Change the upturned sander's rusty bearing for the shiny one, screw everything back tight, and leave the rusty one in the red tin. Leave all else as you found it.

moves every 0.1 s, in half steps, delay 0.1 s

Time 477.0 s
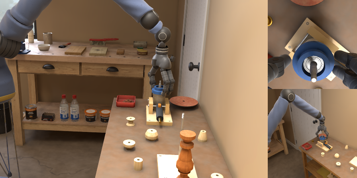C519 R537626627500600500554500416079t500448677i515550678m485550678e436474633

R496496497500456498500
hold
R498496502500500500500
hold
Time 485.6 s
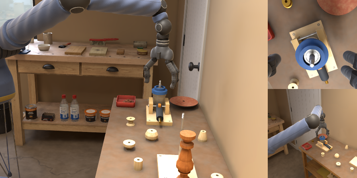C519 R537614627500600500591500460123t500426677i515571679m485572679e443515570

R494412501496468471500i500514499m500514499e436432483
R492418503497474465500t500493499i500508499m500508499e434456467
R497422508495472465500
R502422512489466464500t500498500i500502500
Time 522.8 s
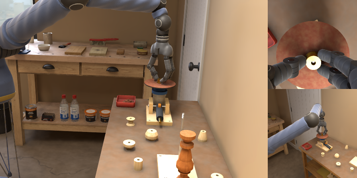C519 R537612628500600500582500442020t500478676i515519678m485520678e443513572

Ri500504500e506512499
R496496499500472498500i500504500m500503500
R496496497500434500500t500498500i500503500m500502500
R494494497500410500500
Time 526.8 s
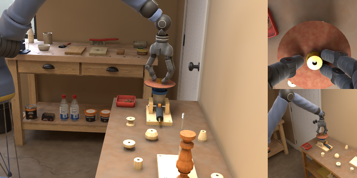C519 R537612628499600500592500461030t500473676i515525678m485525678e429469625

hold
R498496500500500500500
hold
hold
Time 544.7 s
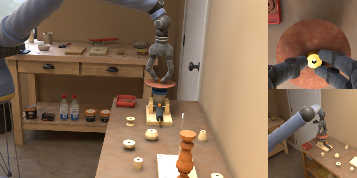C519 R536612627500600500599500489013t500481675i515520676m485514675e438500578

R496496499500524500500
R496496499500522500500
R496496497500518500500
hold
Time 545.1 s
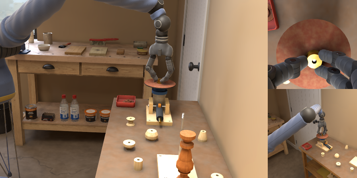C519 R536612627500600500597500475013t500481675i515520676m485515676e438502576

hold
R498496498t500523489i500485494m500484493
Rt500508497i500495498m500494498
Rt500499500i500501500m500501500
R498494498500506500500t500498500i500502500m500502500
Rt500497500i500502500m500504500
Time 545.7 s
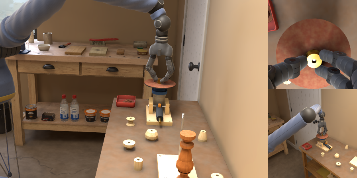C519 R536612626500600500596500473016t500480675i515522676m485515676e438503576

R496492501t500497500i500503500m500505501
R496476501t500486501i500514501m500516502
R494454501498498498500t500485501i500513501m500515502
R490428503497486492500t500489501i500509501m500513501e473462506
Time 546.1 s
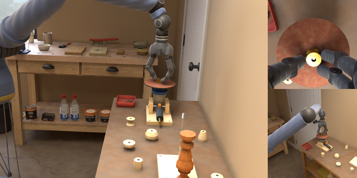C519 R536611626500600500596500471023t500476675i515525676m485519676e438502576

R481412503497472481500m500507501e449452491
R467414503494460473500
R455430502490454468500m500502500
R451446503486450468500
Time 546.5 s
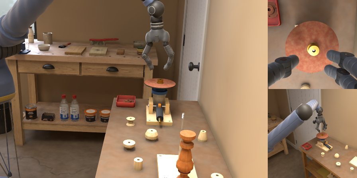C519 R533595627513599498599487490049t500464677i515535678m485534678e426492573

R449458507484450469500
R444466508482454471500e436508437
R440466508482460473500e444520436
R443466506485468478500e448512452
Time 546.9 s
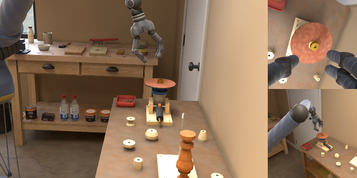C519 R523585628537593496590466528049t500464677i515535678m485535678e409488561

R449464505486476484500e461512462
R461470505489484490500e482520469
R475478503495492495500e497524475
R490488503e504516486
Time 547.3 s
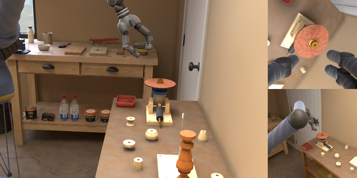C519 R514578629549587495578458547049t500464677i515535678m485535678e399490552

R496494501e505508495
Re506506499
R496496501
hold
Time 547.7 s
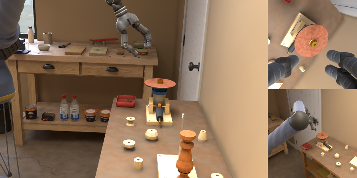C519 R512577629551586495576458549049t500464677i515535678m485535678e399492551

hold
hold
hold
hold
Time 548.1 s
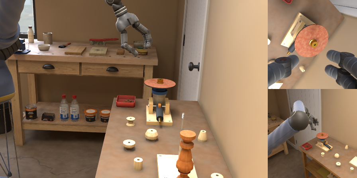C519 R512577629550586495577458549049t500464677i515535678m485535678e399492551

hold
hold
hold
hold
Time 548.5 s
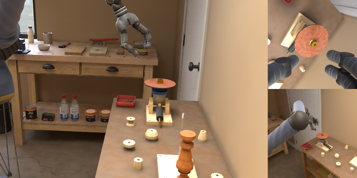C519 R512577629550586495577458549049t500464677i515535678m485535678e399492551

done
